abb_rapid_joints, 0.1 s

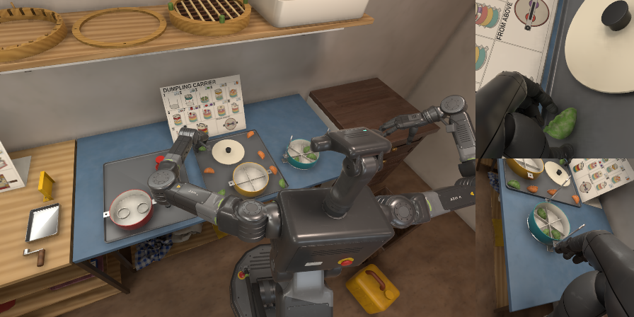R joints 123 85 -94 89 126 -96 -57, 371 -445 272, 0 0 -100, 34 94 0, 96, tips 15 -12 123, 21 106 124, 4 106 125, -13 107 122, -28 104 102. L joints 75 61 -80 78 85 -42 -24, 590 392 19, 12 17 -98, -82 58 0, 27, tips 15 -18 124, 15 -76 125, 6 -43 74, -10 -40 66, -22 -39 60. Torso joints 260. Base. Camera -262 324 985, 62 -10 -78, -9 -99 5
T_ROB_R: MoveAbsJ [122.5,84.9,-93.8,88.6,125.6,-96.3,-56.6], vmax, fine, tool0;
T_ROB_R: g_MoveTo 96.0;
T_ROB_R: Set_thumb [15.1,-12.1,123.1];
T_ROB_R: Set_index [21.1,105.7,124.2];
T_ROB_R: Set_middle [4.0,106.3,125.3];
T_ROB_R: Set_ring [-12.5,106.7,121.6];
T_ROB_R: Set_little [-28.1,104.4,102.2];
T_ROB_L: MoveAbsJ [74.7,60.7,-80.3,77.8,85.2,-42.5,-23.9], vmax, fine, tool0;
T_ROB_L: g_MoveTo 26.8;
T_ROB_L: Set_thumb [14.9,-17.8,124.1];
T_ROB_L: Set_index [15.0,-75.7,125.3];
T_ROB_L: Set_middle [6.4,-43.4,74.0];
T_ROB_L: Set_ring [-10.0,-40.4,65.8];
T_ROB_L: Set_little [-21.6,-39.1,59.6];
Set_torso [260.3];
Set_base [0.0,0.0,0.0];

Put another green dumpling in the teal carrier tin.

T_ROB_R: Set_thumb [14.9,-12.0,123.1];
T_ROB_R: Set_ring [-12.6,106.7,121.6];
T_ROB_R: Set_little [-28.2,104.3,102.2];
T_ROB_L: g_MoveTo 19.3;
T_ROB_L: Set_thumb [14.9,-22.2,124.0];
T_ROB_L: Set_index [15.0,-71.2,125.3];
T_ROB_L: Set_middle [6.1,-43.3,74.1];
T_ROB_L: Set_ring [-10.0,-40.4,66.5];
T_ROB_L: Set_little [-21.1,-39.2,59.1];
Set_base [0.1,-0.1,0.0];
